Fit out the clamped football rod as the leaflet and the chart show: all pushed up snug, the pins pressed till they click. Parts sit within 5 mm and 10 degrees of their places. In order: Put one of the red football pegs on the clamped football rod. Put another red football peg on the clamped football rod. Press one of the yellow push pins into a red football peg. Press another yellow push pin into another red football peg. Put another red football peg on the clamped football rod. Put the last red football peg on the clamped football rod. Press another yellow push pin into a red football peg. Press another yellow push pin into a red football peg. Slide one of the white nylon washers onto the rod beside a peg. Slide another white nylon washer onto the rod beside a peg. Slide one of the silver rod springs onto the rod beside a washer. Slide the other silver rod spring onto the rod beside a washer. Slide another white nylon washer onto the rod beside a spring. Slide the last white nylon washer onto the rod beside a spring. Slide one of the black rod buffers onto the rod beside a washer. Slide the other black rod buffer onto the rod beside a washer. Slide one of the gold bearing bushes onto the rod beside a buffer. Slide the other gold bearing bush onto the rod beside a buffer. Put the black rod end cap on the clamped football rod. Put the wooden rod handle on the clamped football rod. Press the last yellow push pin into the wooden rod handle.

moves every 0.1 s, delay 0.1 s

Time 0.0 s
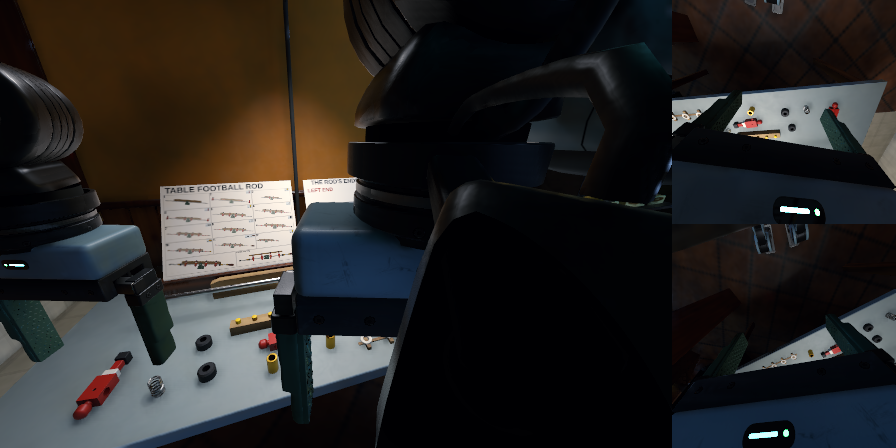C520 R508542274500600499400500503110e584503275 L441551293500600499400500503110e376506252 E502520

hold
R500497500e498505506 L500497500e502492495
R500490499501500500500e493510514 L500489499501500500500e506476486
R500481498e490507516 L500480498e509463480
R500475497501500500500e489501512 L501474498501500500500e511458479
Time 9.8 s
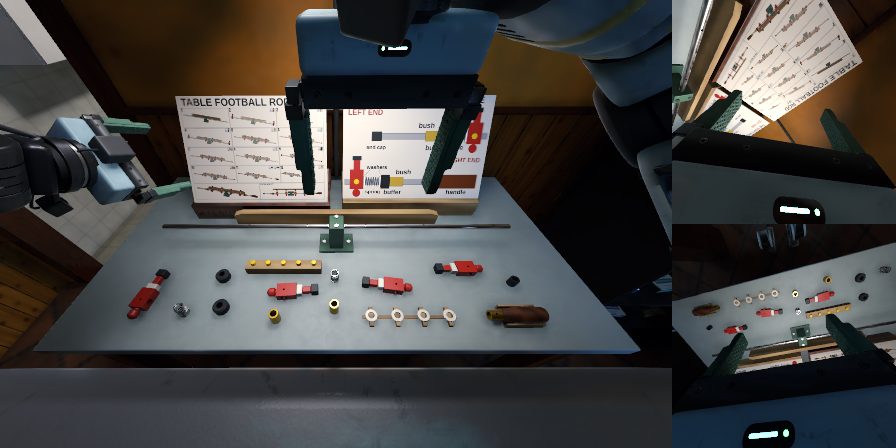C546 R507537296500600500400500500110e575516303 L418555348525542587452427549110e367500239 E500546

L496488495508514504500
L497491493509515506500
L498495490508517508500
L498499487508519509500
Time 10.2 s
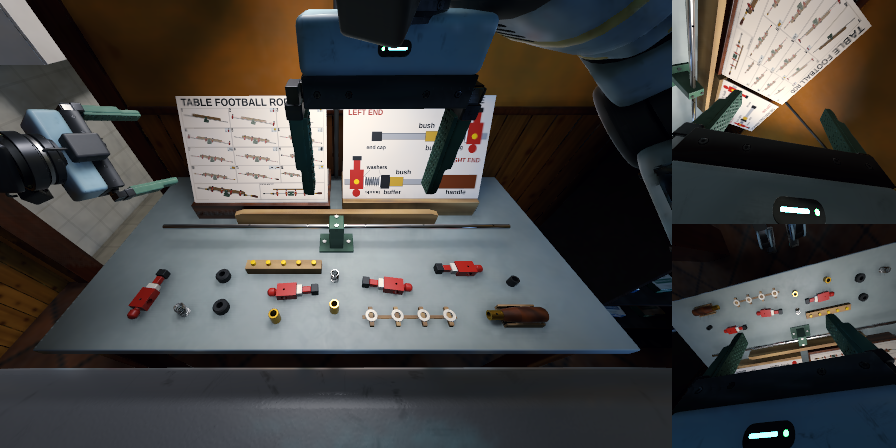C546 R507537296501600500400501500110e575516303 L417551345541534585469418548110e361508232 E500546

L498505484507520510500e486529486
L498513482506520512500e486533489
L498521481506522515500e487535492
L500528480505522516500e489535495
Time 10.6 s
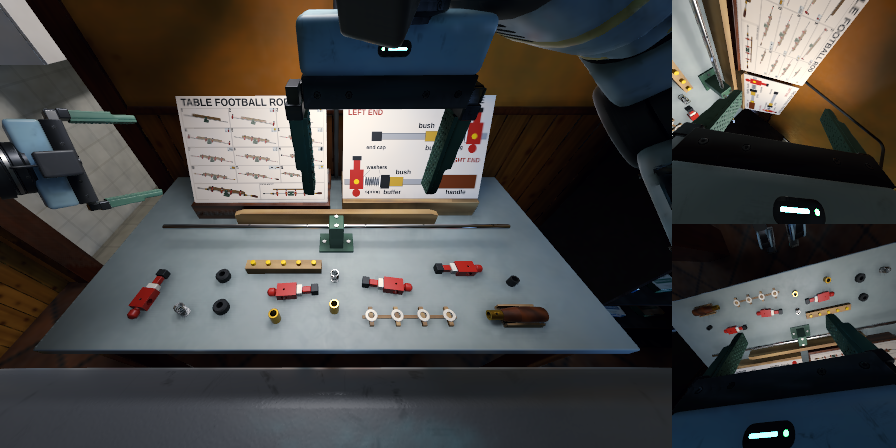C546 R507537297500600500400500500110e575516303 L416554338560535572498410544110e356521227 E500546

L499534481503522517500e491535500
L498538481502522519500e493535504
L497543482500522520500e495532509
L495546484499522521500e497530514
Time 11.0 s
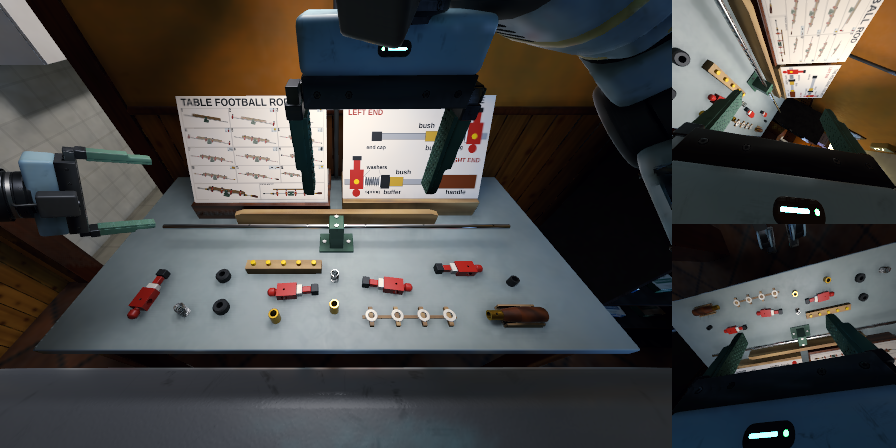C546 R507537296500600500400500500110e575516303 L415570329570550552536413534110e352536228 E500546

L493546487498521522500e498531517
L490545489497520523500
L488542492497519524500
L485539494496518524500e503520523
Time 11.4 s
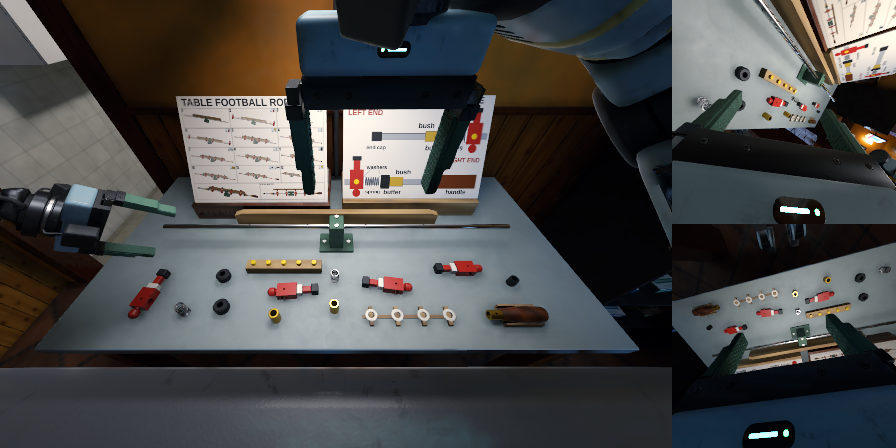C546 R507537297501600500400501500110e575516303 L412590324562573528571433519110e352549237 E500546

L483533497496516523500
L481526500496514523500
L481522501496512522500e506511523
L481516503496511521500e506506522
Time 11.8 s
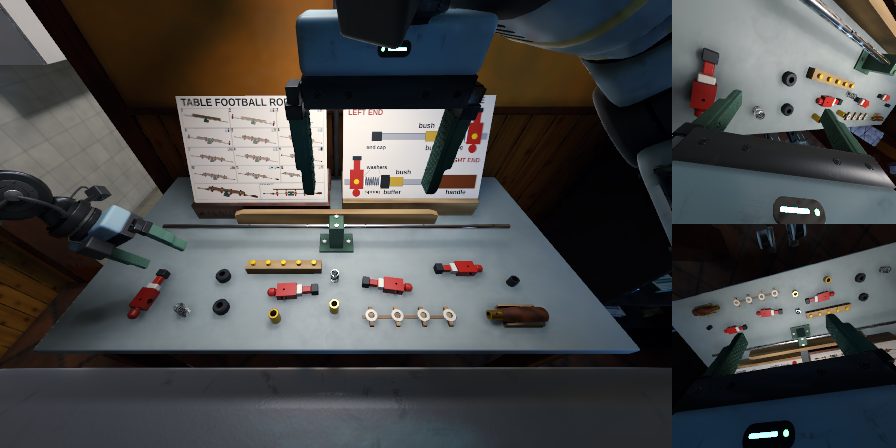C546 R507537296501600500400501500110e575516303 L404604322537592511593462502110e355555246 E500546

L482510504496509519500e506505520
L484507505497507516500e506504518
L486504505498506514500e505502515
L488502504498504512500
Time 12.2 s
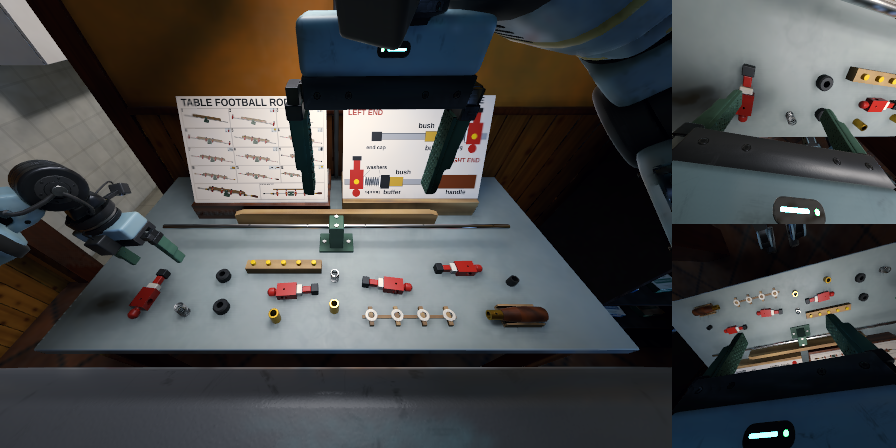C546 R507537297501600500400501500110e575516303 L396608324512599502599488491110e357556254 E500546

L491500503498503509500
L495499502499502506500
L498500501
hold
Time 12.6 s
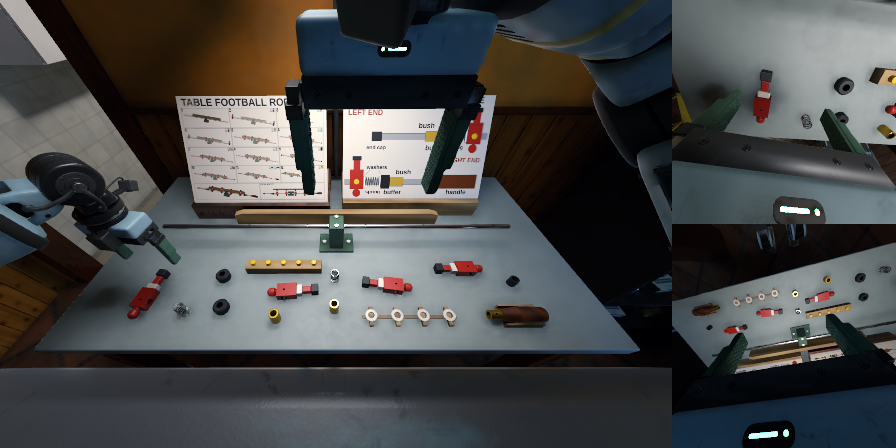C546 R507537296501600500400501500110e575516303 L393608325500600500599500486110e358557257 E500546

hold
R505505502500503500500e509497497 L498504497
R512511506500506500500e521494493 L495508494
R521519510500511500500e534492488 L491515488
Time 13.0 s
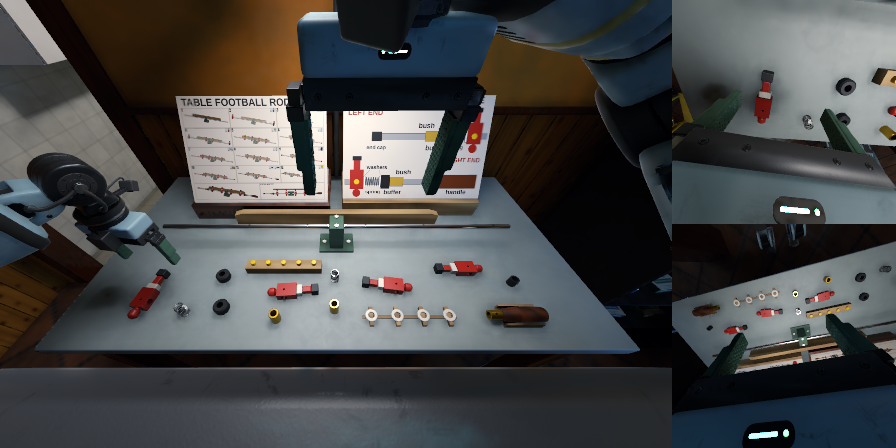C546 R508539297501600500400501504110e580515301 L392609325500600500599500487110e358557255 E500546

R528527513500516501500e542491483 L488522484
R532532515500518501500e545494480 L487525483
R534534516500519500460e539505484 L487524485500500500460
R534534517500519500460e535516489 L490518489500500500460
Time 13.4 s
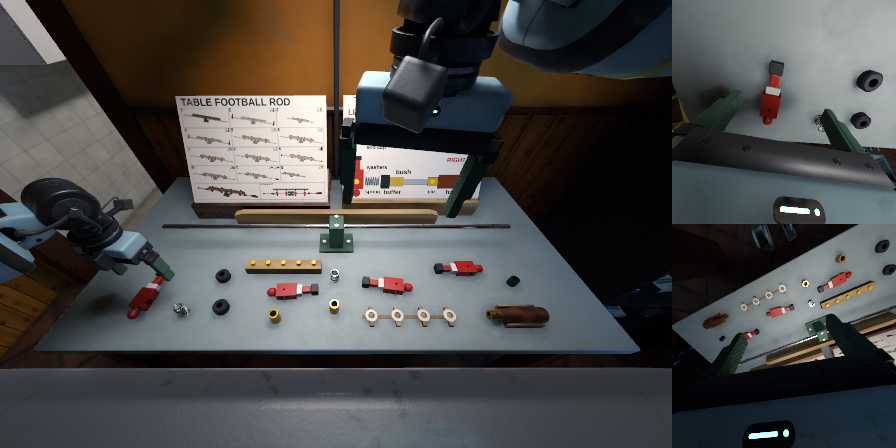C546 R521551303500600500404501527109e598514294 L387619318500600500599500487110e355555247 E500546

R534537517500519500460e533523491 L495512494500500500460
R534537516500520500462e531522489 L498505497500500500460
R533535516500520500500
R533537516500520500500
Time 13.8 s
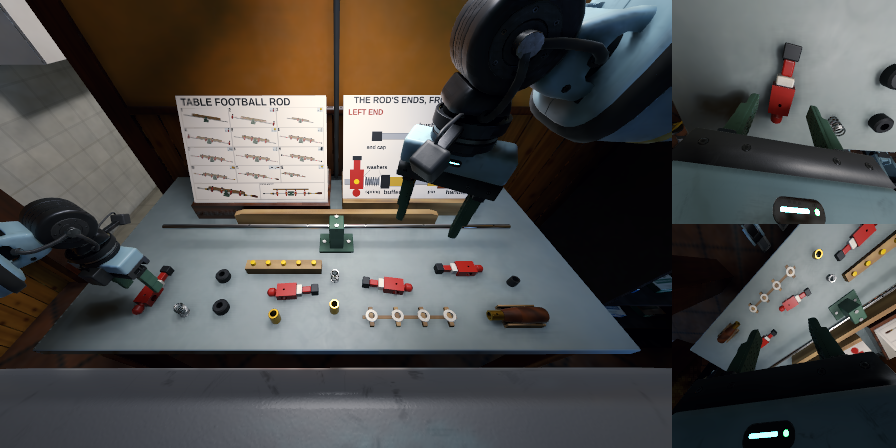C546 R536567310500600499416501555051e611523289 L385623315500600500599500487053e354555245 E500546

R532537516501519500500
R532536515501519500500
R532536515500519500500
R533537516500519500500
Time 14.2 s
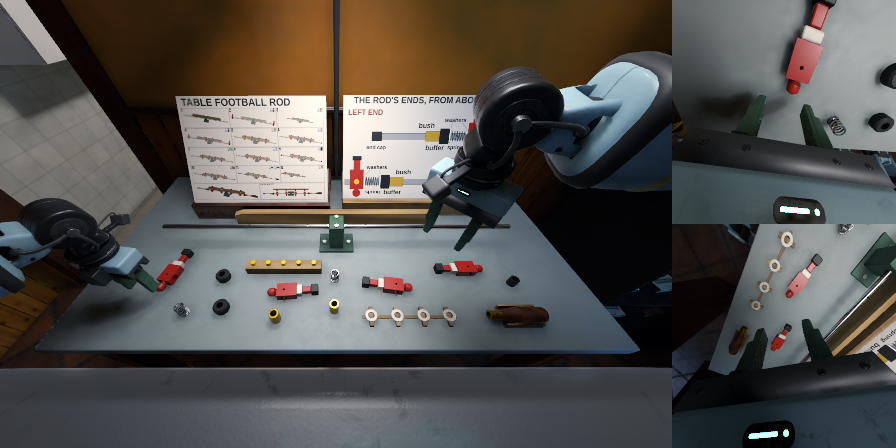C546 R550583317500600500436500577049e621533283 L385623315500600500599500487049e354555245 E500546

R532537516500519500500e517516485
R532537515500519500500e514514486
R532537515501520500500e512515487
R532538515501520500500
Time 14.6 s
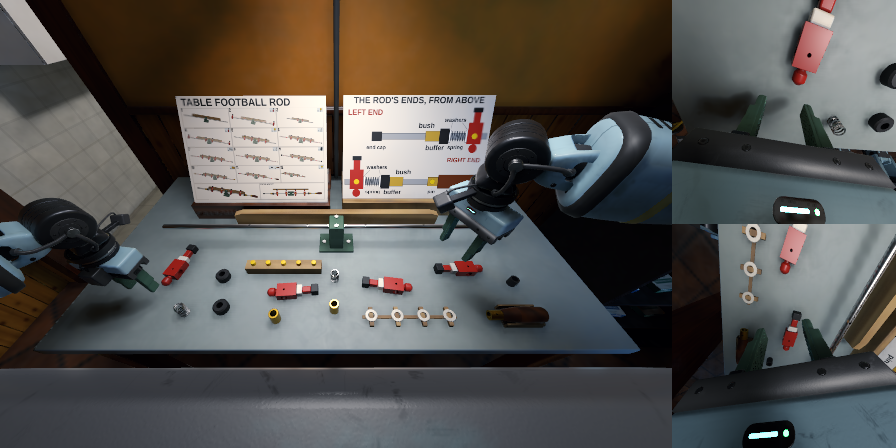C546 R564600323500600499461501592049e627541277 L385623315500600500599500487049e354555245 E500546

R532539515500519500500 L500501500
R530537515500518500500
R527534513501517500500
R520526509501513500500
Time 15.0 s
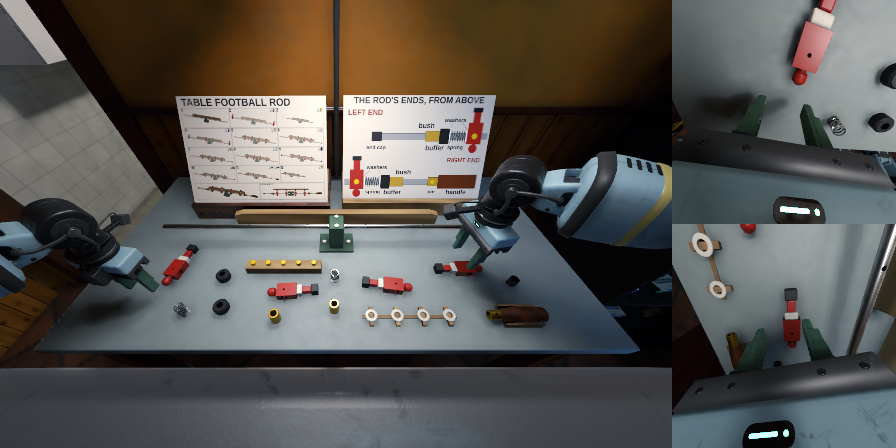C546 R578617330500600499490501599049e630547273 L385623315500600500599500487049e354555245 E500546

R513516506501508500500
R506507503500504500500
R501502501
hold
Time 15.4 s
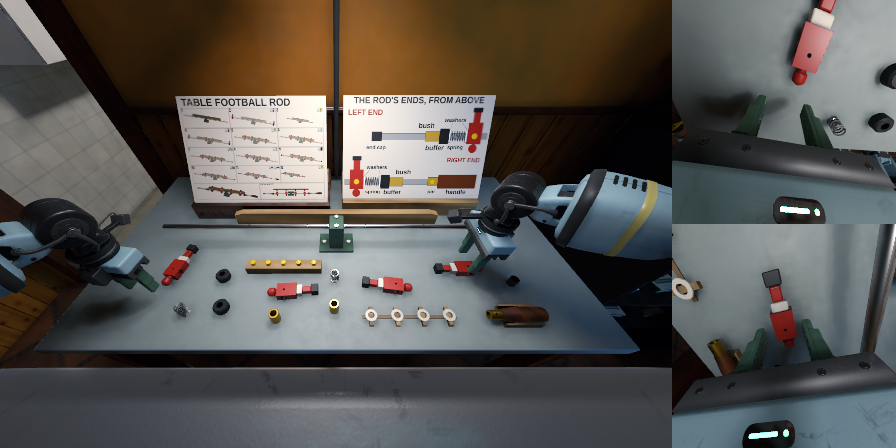C546 R583623332500600500501501600049e630549273 L385623315500600500599500487049e354555246 E500546

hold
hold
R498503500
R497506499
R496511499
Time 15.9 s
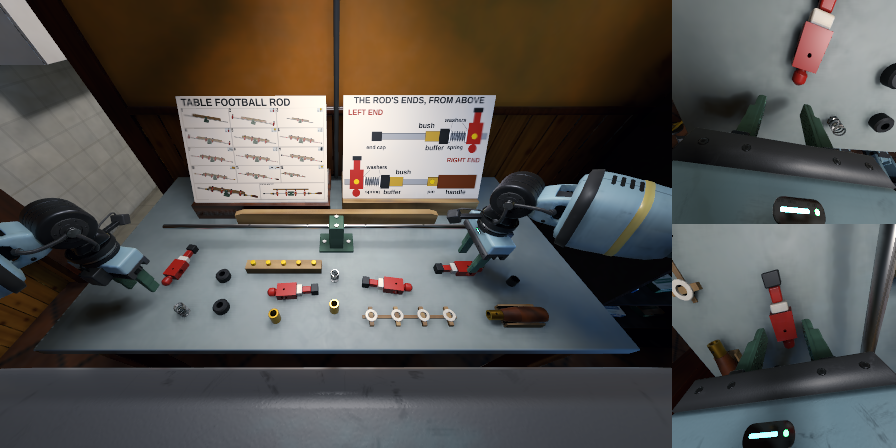C546 R582624332500600500500500600049e630550274 L385623315500600500599500487049e354555246 E500546

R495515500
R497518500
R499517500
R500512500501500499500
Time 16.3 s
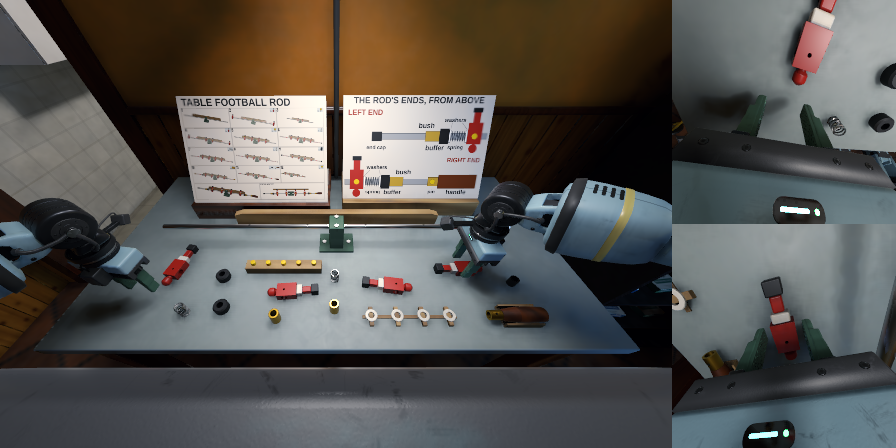C546 R581631331500600499500501600049e629553275 L385623315500600500599500487049e354555246 E500546

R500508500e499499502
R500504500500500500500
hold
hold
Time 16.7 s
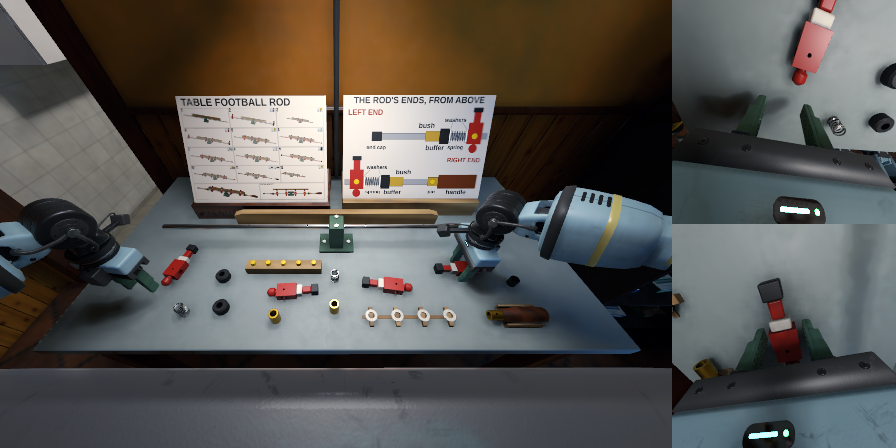C546 R581634331500600500500500600049e628552276 L385623315500600500599500487049e354555245 E500546

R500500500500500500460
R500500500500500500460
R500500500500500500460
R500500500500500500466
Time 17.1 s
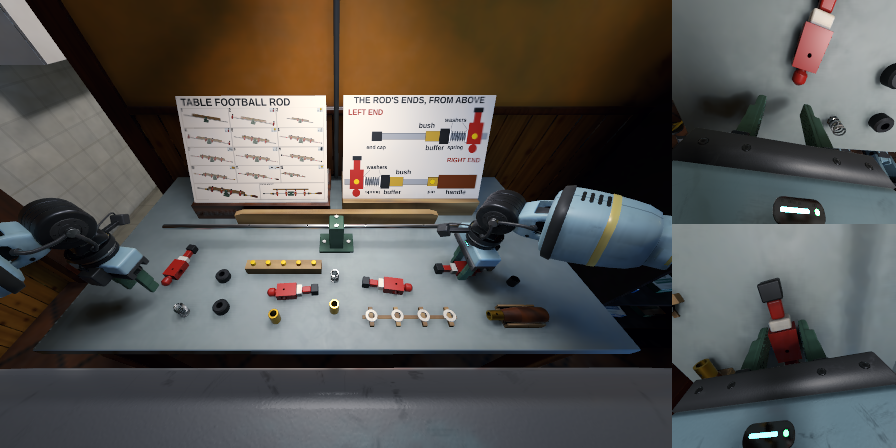C546 R581634331500600500500500600034e628552276 L385623315500600500599500487049e354555245 E500546

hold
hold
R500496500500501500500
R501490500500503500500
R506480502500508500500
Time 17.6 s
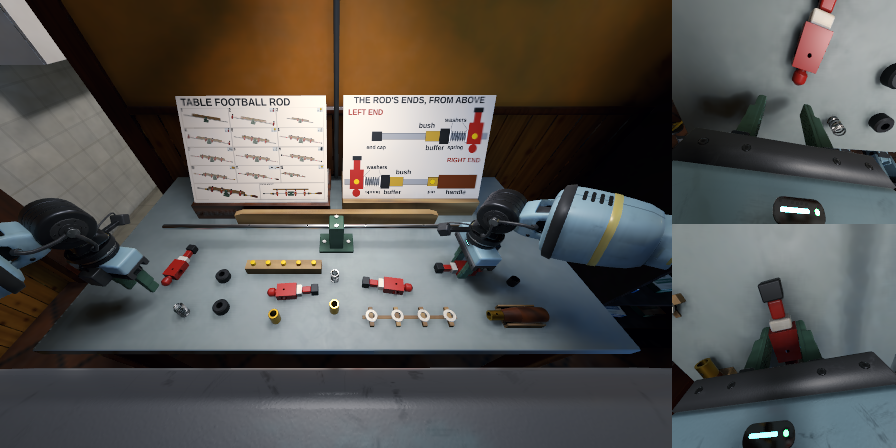C546 R581632331500600500503500600033e629552275 L385623315500600500599500487049e354555245 E500546

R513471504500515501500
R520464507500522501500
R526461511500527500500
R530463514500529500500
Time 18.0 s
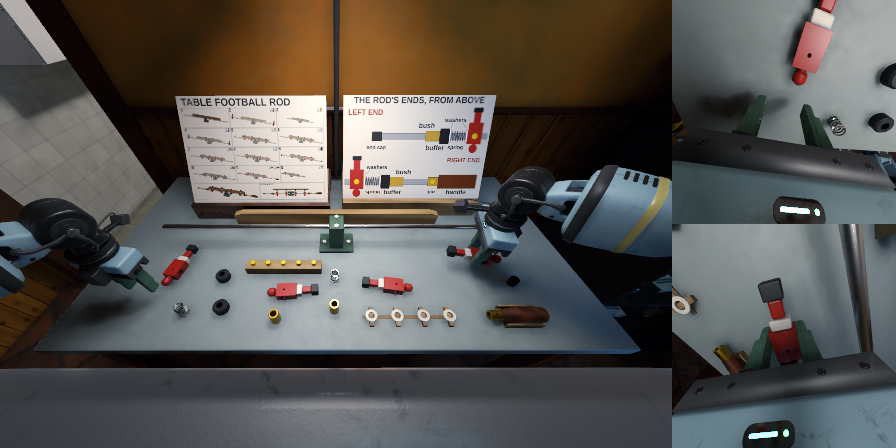C546 R589617335500600500533500594033e632547271 L385623315500600500599500487049e354555245 E500546

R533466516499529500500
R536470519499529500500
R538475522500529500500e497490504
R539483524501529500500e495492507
